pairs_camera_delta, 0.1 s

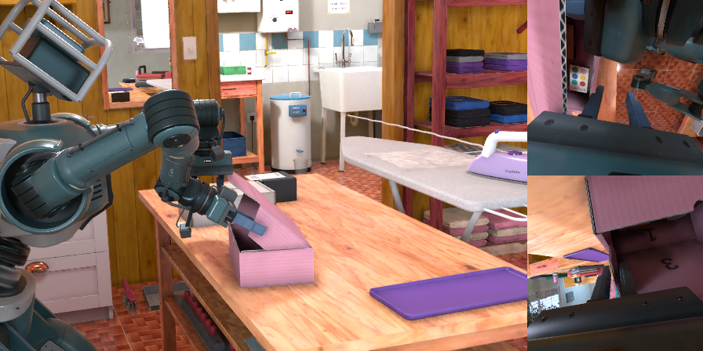R -11 112 1661, 86 46 23, -16 -19 97, 17. L -124 68 1756, 3 98 20, -99 5 -12, 40. Base. Camera 577, -3 -98 -20

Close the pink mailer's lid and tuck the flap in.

R: position x=-20 y=-11 z=-5 rotation rx=+0.4 ry=+0.4 rz=+0.3 | L: position x=+0 y=+1 z=+0 rotation rx=+0.0 ry=-0.2 rz=+0.3 | base forward=+0 left=+0 turn_left=+0.0
